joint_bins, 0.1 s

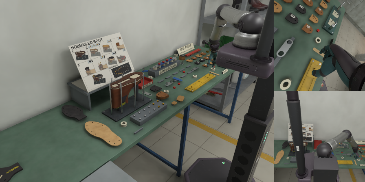R joints 44 91 -14 47 0 32 53, 454 -490 84, 3 34 -94, -9 -93 -34, 50, tips 15 3 125, 15 91 125, 6 44 74, -10 40 66, -22 39 59. Torso joints 956. Base. Camera -313 1218 846, 60 -63 -49, -73 -69 0

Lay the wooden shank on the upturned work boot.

128 135 128 122 128 127 129 132 128 128 128 128 128 128 128 128 128 128 128 128 128 128 128 128 128 128 128
